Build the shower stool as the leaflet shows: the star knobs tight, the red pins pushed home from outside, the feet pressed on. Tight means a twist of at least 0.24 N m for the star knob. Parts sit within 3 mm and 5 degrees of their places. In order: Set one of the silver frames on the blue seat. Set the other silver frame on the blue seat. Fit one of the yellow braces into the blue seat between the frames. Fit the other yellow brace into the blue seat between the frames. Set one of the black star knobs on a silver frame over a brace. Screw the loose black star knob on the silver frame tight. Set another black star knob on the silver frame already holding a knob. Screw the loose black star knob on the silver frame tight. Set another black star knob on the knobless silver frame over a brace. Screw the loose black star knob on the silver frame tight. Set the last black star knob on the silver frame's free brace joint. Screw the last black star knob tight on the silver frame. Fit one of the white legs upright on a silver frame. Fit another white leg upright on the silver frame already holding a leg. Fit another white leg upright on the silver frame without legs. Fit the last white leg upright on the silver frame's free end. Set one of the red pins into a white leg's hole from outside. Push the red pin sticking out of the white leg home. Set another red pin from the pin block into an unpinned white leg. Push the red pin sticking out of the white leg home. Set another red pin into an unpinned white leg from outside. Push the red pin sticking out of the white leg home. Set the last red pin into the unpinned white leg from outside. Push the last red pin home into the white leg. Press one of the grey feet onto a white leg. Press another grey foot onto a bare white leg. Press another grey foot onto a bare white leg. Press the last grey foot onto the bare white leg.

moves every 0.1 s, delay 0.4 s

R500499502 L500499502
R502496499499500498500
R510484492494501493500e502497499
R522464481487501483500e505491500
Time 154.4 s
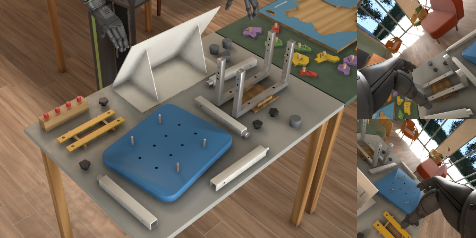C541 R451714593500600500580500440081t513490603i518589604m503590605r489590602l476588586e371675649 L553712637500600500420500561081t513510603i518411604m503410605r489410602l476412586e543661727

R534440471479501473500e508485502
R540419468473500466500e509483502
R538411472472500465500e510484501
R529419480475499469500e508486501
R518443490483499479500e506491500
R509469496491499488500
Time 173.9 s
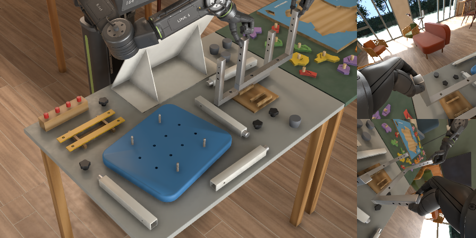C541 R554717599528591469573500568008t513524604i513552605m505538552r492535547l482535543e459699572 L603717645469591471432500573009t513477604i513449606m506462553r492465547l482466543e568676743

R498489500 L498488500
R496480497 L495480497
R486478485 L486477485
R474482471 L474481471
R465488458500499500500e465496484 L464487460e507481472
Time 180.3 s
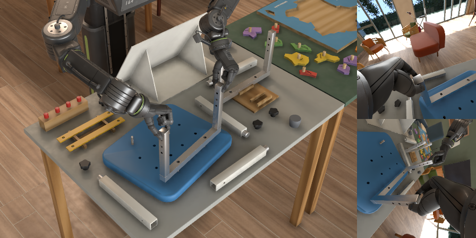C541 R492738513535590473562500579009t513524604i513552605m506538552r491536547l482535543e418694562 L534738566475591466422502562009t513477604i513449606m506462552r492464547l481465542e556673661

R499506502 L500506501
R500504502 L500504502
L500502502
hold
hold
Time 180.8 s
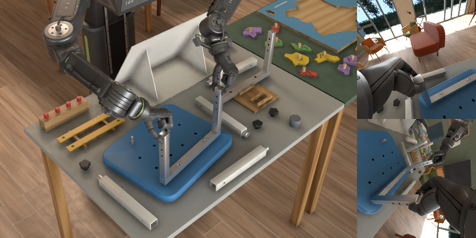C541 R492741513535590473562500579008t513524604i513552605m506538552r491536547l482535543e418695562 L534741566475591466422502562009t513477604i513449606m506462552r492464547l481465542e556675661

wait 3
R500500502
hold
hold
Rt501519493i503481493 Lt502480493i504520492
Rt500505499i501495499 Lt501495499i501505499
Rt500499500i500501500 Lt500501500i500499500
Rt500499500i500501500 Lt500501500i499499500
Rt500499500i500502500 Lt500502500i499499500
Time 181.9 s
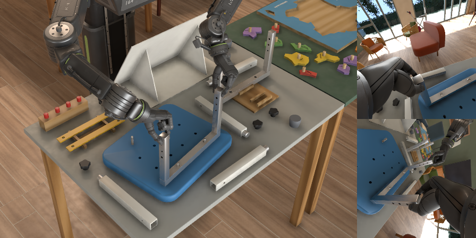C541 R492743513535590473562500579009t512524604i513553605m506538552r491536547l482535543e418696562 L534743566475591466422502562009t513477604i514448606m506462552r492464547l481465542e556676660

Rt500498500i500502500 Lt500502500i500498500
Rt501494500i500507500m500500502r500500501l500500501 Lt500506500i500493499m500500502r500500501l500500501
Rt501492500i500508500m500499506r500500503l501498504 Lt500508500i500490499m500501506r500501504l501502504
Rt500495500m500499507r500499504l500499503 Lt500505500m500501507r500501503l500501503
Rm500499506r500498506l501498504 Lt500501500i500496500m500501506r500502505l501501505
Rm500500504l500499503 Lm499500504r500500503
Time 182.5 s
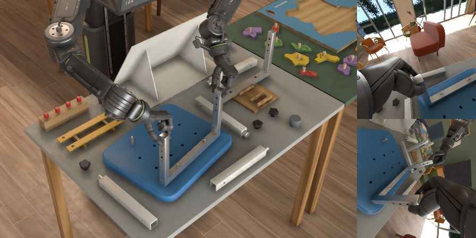C541 R492743513535590473562500579014t512521604i513556606m505538552r491536547l482535543e418696562 L534743566475591466422502562014t513480605i513445606m506462552r492464547l481465542e556676660

Rl501499503 Lr500499503l501501503
Rm500500502r500500502 Lm500500502r500500502
Lm500500501r500501502l500500501
Rl500500501 Ll500500501
hold
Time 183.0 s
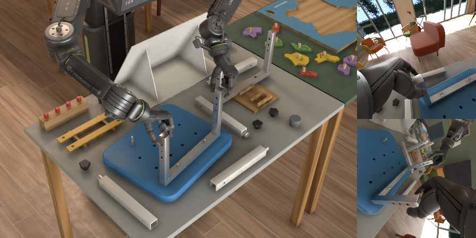C541 R492743513535590473562500579023t512515604i513563606m505536561r491534554l482533548e418696562 L534743566475591466422502562023t513485605i513436605m505464561r492466553l482467548e556676660

hold
R500489502 L500492502
R500479503500500501500e501490499 L500484502
R503468508501501502500e499483498 L500475502e499484503
R506465515503502503500 L499471502e498482503
R515472530506503506500 L499473501e498484503
R522485543508504509500 L500478501e499490502
R527499552510505511500 L500487501e499494501
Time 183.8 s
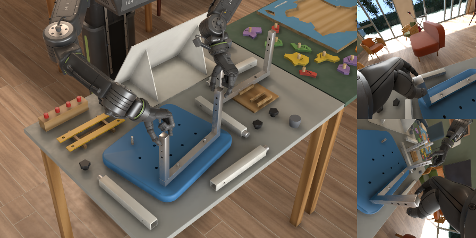C541 R492740513535590473562500579023t512515604i513563606m505536562r491534555l482533550e418695562 L534741566475591466422502562023t513485605i513436605m505464562r492466555l482467550e556675661

R528510555511505511500 Le499497500
R527520554511505511500 L500497502
R525528551511504510500
R523535547510504510500
R522539544509504509500
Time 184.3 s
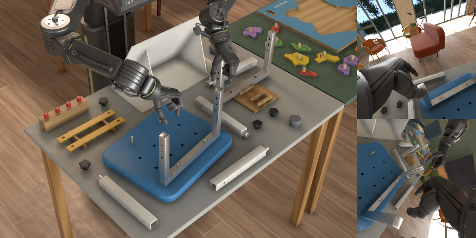C541 R498731526524595479565500576023t512515604i513563606m505536562r491534555l482533550e417688562 L534731566475591466422502562023t513485605i513436605m505464562r492466555l482467550e556669662

R520540541508504508500 L500500501
R518538537507504507500e522513502
R514530530506503506500
R510521521504502504500
R505511512
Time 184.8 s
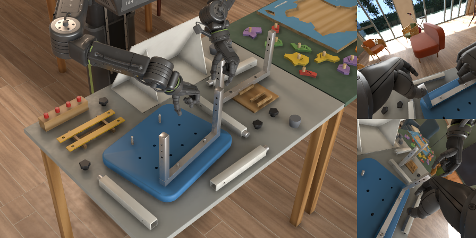C541 R508744547508599492570500571023t512515604i513563606m505536562r491534555l482533550e423692562 L534730566475591466422502562023t513485605i513436605m505464562r492466555l482467550e556668662

R502505506
hold
hold
hold
hold
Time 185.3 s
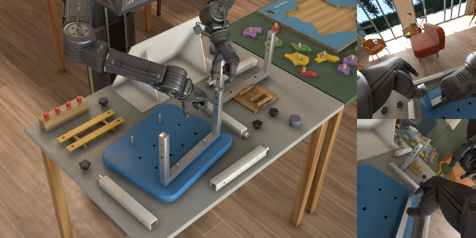C541 R514756558500600500573500568023t512515604i513563606m505536562r491534555l482533550e430696563 L534731566475591466422502562023t513485605i513436605m505464562r492466555l482467550e555668662

L500499502
R500496502 L500496502
R500490502e502492500 L500490502e500493500
R500483502e502484500 L500483502e500486499
R499476501e503477500 L500476502e500479499
R499470501e502474500 L500470502e500474500
R500469501e502473500 L500469501e500473500
R500469502e502473500 L500469501e500473500
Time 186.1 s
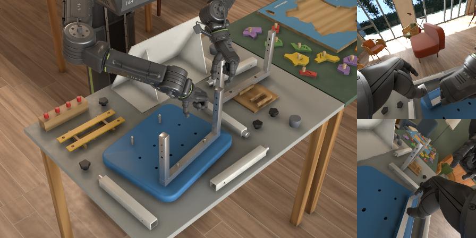C541 R514756559500600500573500568023t512515604i513563606m505536562r491534555l482533550e430696563 L534730566475591466422502562023t513485605i513436605m505464562r492466555l482467550e556667662

R500471502e503474500 L500472501e500474499
R500470502e503473500 L500471502e500473499
R500471502e503473500 L500471502e500473499
R500471502e503473500 L500471502e500473499
R500471502e503472500 L500471502e500473499
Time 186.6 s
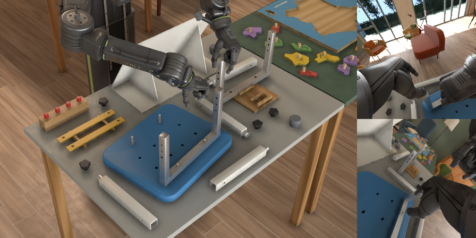C541 R514744559500600500573500568023t512515604i513563606m505536562r491534555l482533550e429685562 L534718566475591466422502562023t513485605i513436605m505464562r492466555l482467550e556656663

R500472501e503472500 L500472502e500473499
R500472501e503473500 L500472502e499473499
R500473501e503475500 L500474501e499476499
R500475502e502477500 L499475501e500478499
R499475502e502477500 L499475501e500478499
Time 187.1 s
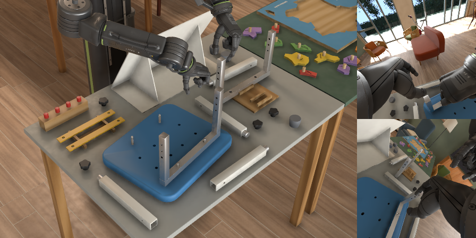C541 R514732559500600500573500568023t512515604i513563606m505536562r491534555l482533550e429673562 L534706566475591466422502562023t513485605i513436605m505464562r492466555l482467550e556644663

R499475502e502476501 L500475502e500477499
R500476502e503476501 L500477502e500476499
R500481502e504479501 L500482502e500480498
R500488502 L500489502e499487498
hold
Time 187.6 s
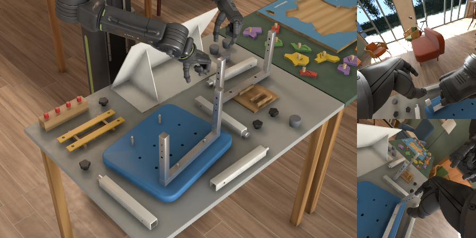C541 R514721559500600500573500568023t512515604i513563606m505536562r491534555l482533550e429662562 L534695566475591466422502562023t513485605i513436605m505464562r492466555l482467550e556633663

R500498501
hold
hold
hold
R502500508501505500500i500501500 L505502511499504499500t500501500i500499500
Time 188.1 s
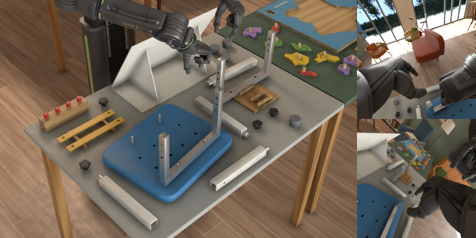C541 R514714559500600500573500568023t512515604i513563606m505536562r491534555l482533550e430654563 L534688566475591466422502562023t513485605i513436605m505464562r492466555l482467550e556626662

R505503514503510500500t500494500i500506500 L511507520499509498500t500507500i500494500
R509505521505516500500t500492500i500508500 L518513532500515496500t500508500i500492500
R512507526506519500500 L523516540500520494500i500494500e526503537
R513507529507521500500 L526518545501522494500e525502540
R512508529507522499500 L526519546501523494500e523501542
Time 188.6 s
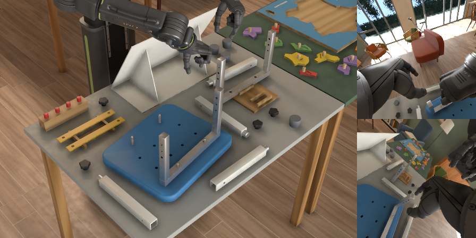C541 R514714560500600501575500566023t512514604i513564606m505536562r491534555l482533550e429654563 L535689567475591466423503564023t513486605i513436605m505464562r492466555l482467550e556626663

R512507529507523499500 L526520546501523494500e519499541
R511508529507523499500 L526520546501523493500e517502541
R512508529507523499500 L525520546501523493500e515506540
R512508529507522499500 L525520545501523494500e513507539
R511507528507521499500 L524519543501522494500e508501531
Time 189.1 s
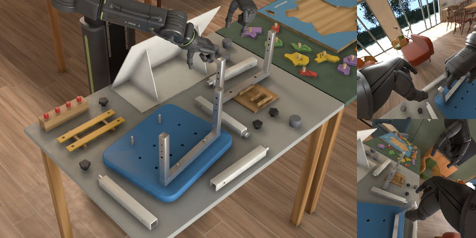C541 R519718570501600510591495542035t512507604i513571606m505536562r491534555l482533550e428655562 L545696584474593474445508583034t513493605i513429605m505464562r492466555l482467550e566627678

R510507526506520500500 L522517540500521494500e503492522
R509507525506519500500 L521516536500519494500e503498521
R508506524506518500500 L519515534500518494500e507519531
R508506523506518499500 L518515534500518494500e509537539
R509507524506519499500 L519516539500520494500e508549546
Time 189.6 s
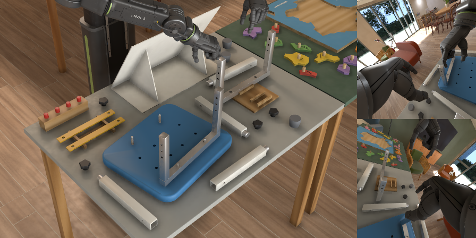C541 R524722582506598518599492510035t512507604i513572606m505536562r491534555l482533550e430651562 L555705603476596484476510597034t513493605i513429605m505464562r492466555l482467550e573629696

R511507527506521499500 L522518543501522494500e504544544
R512508528507522499500e504528506 L525520546501524494500e499538538
R512508528507523499500e510539512 L525520546500524493500e497529531
R512508528507523499500e513539515 L524519545500524493500
R511509528507524499500e514540517 L524520545500524493500
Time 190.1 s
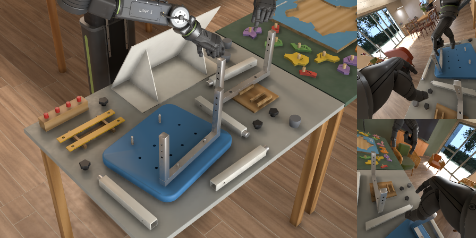C541 R528725592512596524598492482035t512507604i513572606m505536562r491534555l482533550e433656563 L564712618481598490504511599034t513493605i513429605m505464562r492466555l482467550e575637710

R511509529507523499500 L524519545501524493500
R511511529507523499500 L524520545501524493500
R511515528507522499500 L524520545501524493500
R509519526506521499500 L524521544501523493500
R506522518504515499500 L522524541501521494500
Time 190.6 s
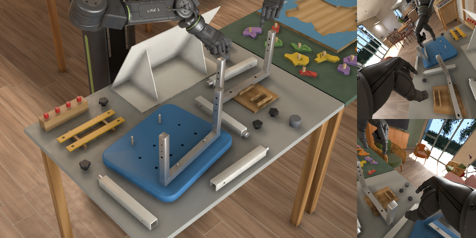C541 R534728605521594528587495450035t512507604i513572606m505536562r491534555l482533550e437672569 L575721638488599496538508592034t513493605i513429605m505464562r492466555l482467550e574649725

R502522510 L519527535501519494500e499508497
R499517503 L512528524501513496500e501509491
L505526512
R498503500 L500518504
hold
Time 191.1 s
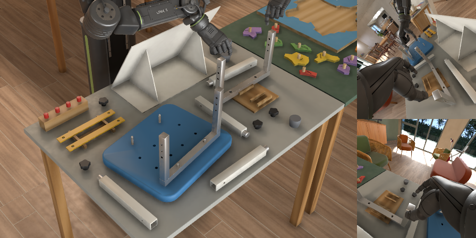C541 R539735615530591529570500428035t512507604i513572606m505536562r491534555l482533550e445686578 L585729655496600499565503576034t513493605i513429605m505464562r492466555l482467550e572654730

L498502500500500499500
hold
hold
hold
hold
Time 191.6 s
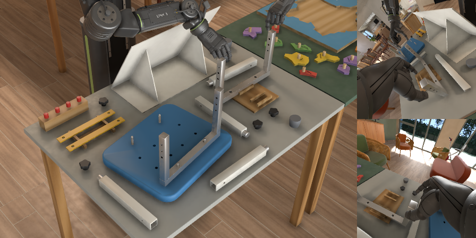C541 R539739615531591529568500427035t512507604i513572606m505536562r491534555l482533550e445689580 L589739661499600501573500568034t513493605i513429605m505464562r492466555l482467550e572657728

hold
R498499499 L498499499
R498499498 L497499498
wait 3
R498500500t500501500i500501500 Lt500499500
R497504500t500506500i500496500 L498503500t500494500i500505500
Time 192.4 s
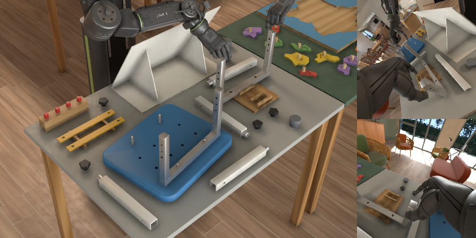C541 R539739615531591529568500427035t512507604i513572606m505536562r491534555l482533550e445689580 L588739661499600501573500568034t513493605i513429605m505464562r492466555l482467550e573657727

R497509500 L497508500
R497513500t500505500e500502502 L497512500499501499500i500505500
R497514499t500504500i500496500 L497514500t500496500i500505500
R498514499500500500500t500504500i500495500 L498514500i500505500
R498513500i500495500 L498513500t500496500i500505500
R498512500t500504500i500494500 L498511500t500496500i500505500
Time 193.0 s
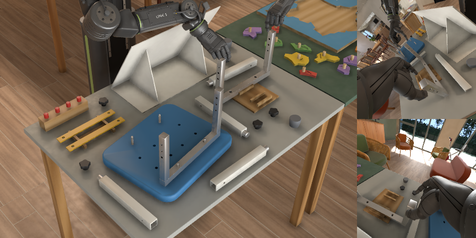C541 R538740615531591529568500427029t512511604i513569606m505536562r491534555l482533550e444689580 L588740661499600501573500568028t513489605i513432605m505464562r492466555l482467550e573658727

R498510500t500504500i500494500 L499509500t499496500i499505500
R499506500t500504500i500494500 L499506500t499495500i499505500
Rt500504500i500493500 Lt500495500i500506500
Rt500504500i500493500 Lt500495500i501506500
Rt500504500i501493500 L498499500t500495500i501506500
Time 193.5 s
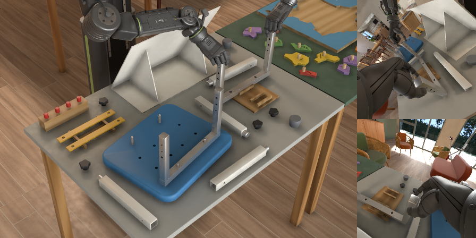C541 R538746615531591529568500427021t513516604i513562606m505536562r491534555l482533550e444691582 L588746661500600500574500568020t513484605i513439605m505464562r492466555l482467550e572661725

Rt500504500 Lt500499500i500503500
Rt500506499i501492498 Lt501489497i502512496m500500499r500500499l500500499
Rt502517495i503482493m500500498r500500498l501500498 Lt502477492i503521491m500500497r500500498l500500498
Rt503527489i505473486m500500497 Lt503470487i505528486r500500497
Rt503529488i505472485r500500498 Lm500500497l501500498
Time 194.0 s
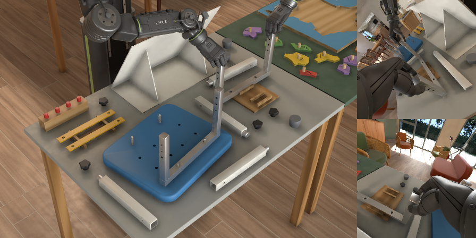C541 R538748614531591529568500427011t513521605i513553606m506536562r491534555l482533550e444692582 L588748661500600500574500568011t513478605i513446606m505464562r492466555l482467550e572662724

Rt503530487i505471485m500500497r500500498l501500498 Lt503470487m500500497r500500498l501499498
R498494500m500500497r500500498 L498493500i505528486r500500498
R498484500t503530488r500500498l500500498 L498484500i505528486m500500497r500500498l500500498
R493473496m500500497r500500498l500500498 L493472495
R484463489e487480481 L484463489m500500498r500500498l500500498
R473460481m500500497r500500498l500501498e476475475 L473459481m500500498r500500498
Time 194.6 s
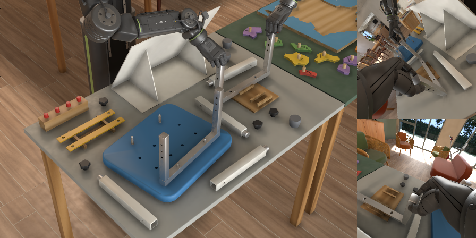C541 R538748614531591529568500427009t513523604i513551605m506536559r491534553l483533548e444692582 L588748661500600500574500568008t513476604i513448605m505464558r492466552l483467547e572662724

R466459474 L465459475500499500500e503480502
R460466468500499500500t504530487m500501498r500501498 L458465470e503483497
R457475464501498500500 L453474467500498500500m500499499r499499499l500499499e504488488
R454485462501497500500 L450485466500498500500e504494483
R453492460500497500500r500501499l500501499 L448492466500497501500e504497478
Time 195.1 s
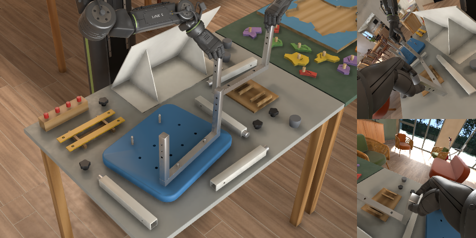C541 R535739612531591529568500427009t513523604i513551606m506537555r492534550l482533545e440686577 L585739659500600500573500568008t513476604i513448605m505463555r492466550l482467545e572656728

R452497460500496500500 L447496465500497501500e504499472
R452499459500496500500 L446498465499497501500r500499499l500499499e504496466
R453499459500496500500 L446499465499496500500e503496462
R454499459500496500500 L446499466499496500500e501496457
R454499460500496500500 L446499466500496500500e499495453
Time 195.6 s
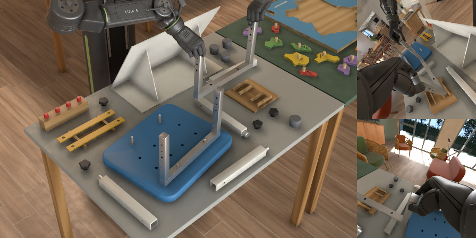C541 R517728596530591530570500428009t513523604i513551606m506538553r492535548l482534544e419675568 L565728644501600500571499570009t513476604i513448605m505463553r491465548l482466544e574651724

R454499460500496500500 L447498467499496501500e496492448
R454499460500497500500 L447498466499496501500e493492446
R454499460500497500500 L447498466499496500500
R454499460500497500500 L447499466500497500500
R455499461500497500500 L447499467500497500500
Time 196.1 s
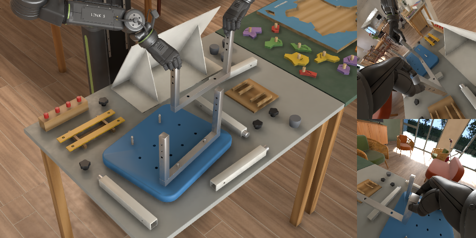C541 R497728578529591531574500433009t513523604i513551606m506538553r492536548l482535543e397663568 L543728628500600500568500574009t513476605i513448605m505462553r491465547l482465543e575649708

R456499462500497500500 L449499467500497500500
R458500464 L453499469499497500500
R462501468500498500500 L457500471
R466502472 L462502475499498501500
R470504476499498500500 L467504478e480512471
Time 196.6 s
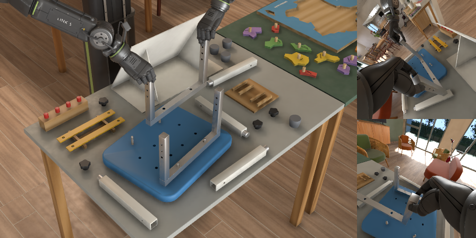C541 R478728561527590533577500437009t513523604i513551606m506538553r492536548l482535543e383653573 L521728613500600500564499577009t513476605i513448605m505462553r492465547l482465543e571647685

R474506480 L472507481e481511475
R478508484 L477508484e482510478
R482509488 L481509488
R487507492 L486506491
R493503496 L492503496t504470487r500499500
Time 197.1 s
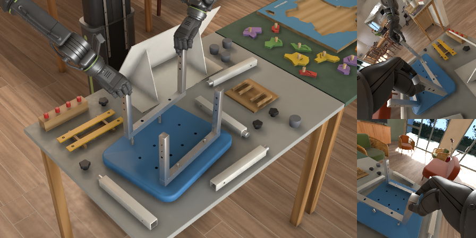C541 R462729546526590534579500438009t513523604i513551606m506538553r492536548l482535543e376650577 L503728600500600500561500579009t513476605i513448605m505462553r492465547l482465543e563653669

hold
R500499502
hold
hold
L500500501
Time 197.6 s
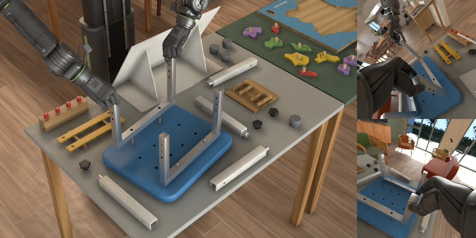C541 R454732540526591534579500439009t513523604i513551606m506538553r492536548l482535543e376651577 L496732594500600500561500579009t513476605i513448605m505462553r492464547l482465543e557656662

R500501502 L501502502
R501503503 L501504502
R501505504 L502505503
R501505503 L502505503
R501506503 L501506503
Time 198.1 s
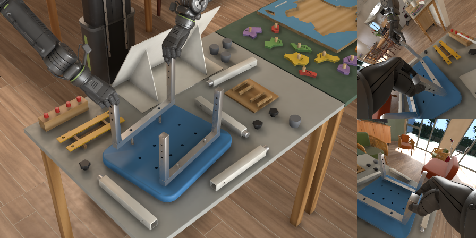C541 R454732540526591533579500439009t513523604i513551606m506538553r492536548l482535543e376651577 L496732594500600500561500579009t513476605i513448605m505462553r492464547l482465543e557657662

R501506502 L500506502
R500506502 L499506502
R500506501 L499506501500500499500
R500506502 L500506502
R500506502 L500506502
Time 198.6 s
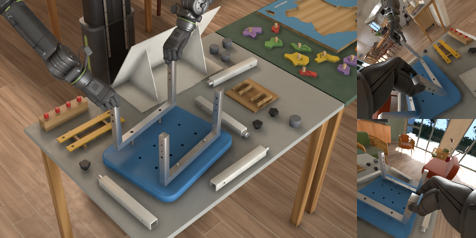C541 R455735541526591534579500439009t513523604i513551606m506538553r492536548l482535543e377652577 L496735595500600500561500579009t513476605i513448605m505462553r492464547l482465543e557658662

R500506502 L500506502
R500506502 L500507502
R500506502 L500507502
R500506502 L500506502
R500505501 L500506501
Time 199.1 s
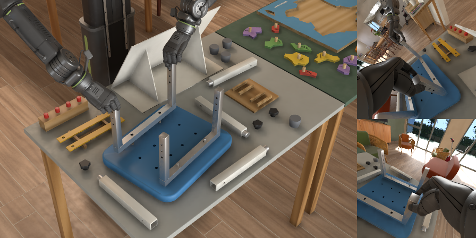C541 R455738541526591534579500439009t513523604i513551606m506538553r492536548l482535543e378653576 L496738595501600500561500579009t513476605i513448605m505462553r492464547l482465543e556660662

R500506502 L500506501
R500506501 L500506501
R500505501 L499505502
L499503502
R501500502
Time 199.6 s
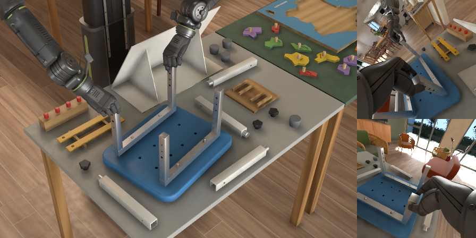C541 R455741541526591534579500439009t513523604i513551606m506538553r492536548l482535543e379655576 L496741595501600500561500579009t513476605i513448605m505462553r492464547l482465543e555662662

L500500501
hold
hold
R500500502t503520493i503480492 Lt503480493i503519492
Rt501505499i501495499 Lt501495499i501505499
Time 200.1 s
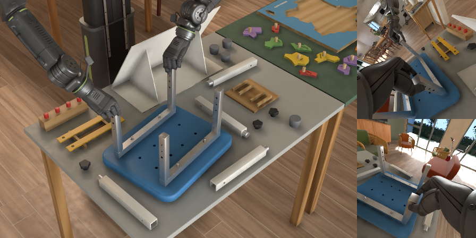C541 R455743541526591534579500439009t513523604i513551606m506538553r492536548l482535543e380656575 L496743595501600500561500579009t513476605i513448605m505462553r492464547l482465543e555664662

Rt500499500i499500500 Lt500501500i500499500
R501500502t499499500i499501500 Lt500501500i500498500
Rt499499500i499502500 Lt500501500i500498500
Rt500498500 Lt500501500i500498500
R500499501t500494500i500508499m500500502r500500501l500500501 Lt500505500i500494500m500501502r500500501l500500501
Rt500492500i500510499m500499504l500499503 Lt500508499i500491500m500500505r500500503l501503503
Rt500495500m500500505r500499505 Lt499505500i499492500m500501506r500501503l500501503
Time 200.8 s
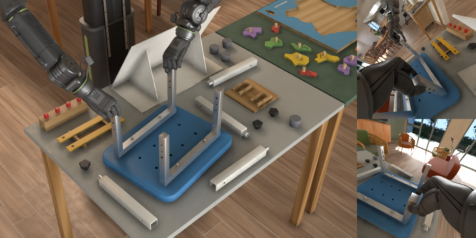C541 R455743541526591534579500439012t513521605i513553606m506538553r492536548l482535543e380656575 L496743595501600500561500579013t513480605i513446605m505462553r492464547l482465543e555664662

Rt500499500m500500505r500499504l501499504 Lm500500505r500502505l501502503
Rm500500505r500500503l501499503 Lt500499500m500500504r500501503l500500504
Rr500500502l500499503 Lt500499500m500500503r500500503
Lr500500502
Rr500500502 Ll500500501
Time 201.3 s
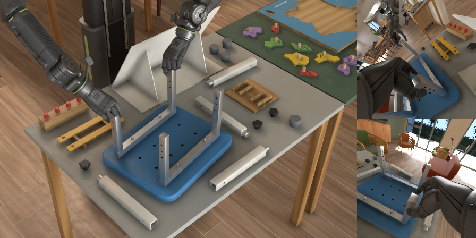C541 R455743541526591534579500439024t513514605i513563605m506537558r492535551l482534546e380656575 L496743595501600500561500579023t513486605i513437605m505463558r492465550l482466545e555664662

Lr500500501l500500501
Rr500500501l501500501 Lr500500501
Rr500499501
Lr500501501
hold
hold
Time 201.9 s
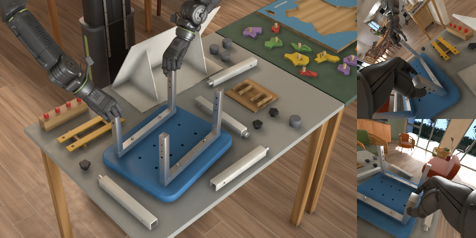C541 R455743541526591534579500439023t513515605i513564605m506537562r492535554l482532549e380656575 L496743595501600500561500579023t513485605i513436605m505464562r492466554l482467549e555664662

L500500502
R501499503 L501500503
hold
L501499503
R501498502
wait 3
R500489501t500494500i500506500 L500489502
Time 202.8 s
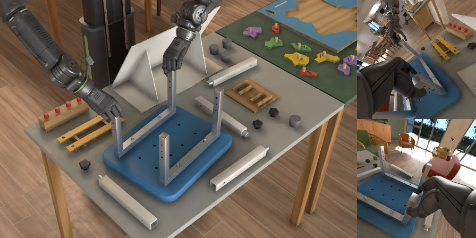C541 R455743541526591534579500439023t513515605i513564605m506537562r492534556l482532550e380656575 L497743595501600500561500579023t513485605i513436605m505464562r492466555l482467550e555664662

R499478502t500491500i500509500 L501478503e505484500
R495466508499501501500 L508468509e512475506
R489463516498501502500 L517467517
R479472530495503505500 L531478528
R472488541493504507500 L541491537
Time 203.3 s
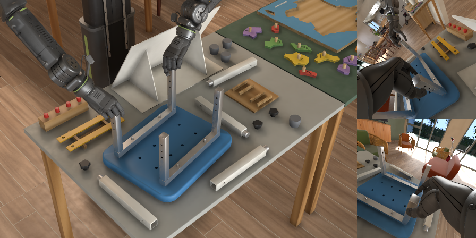C541 R455741541526591534579500439028t513512605i513567605m506537562r492534556l482532550e380656575 L497741595501600500561500579023t513485605i513436605m505464562r492466555l482467550e555663662

R473505540492504507500 L543500538
R479518533493503507500 L539503535e520488534
R484526526494503506500 L535504530
R487532522494503506500 L533504528
R489535519494503506500 L532504528
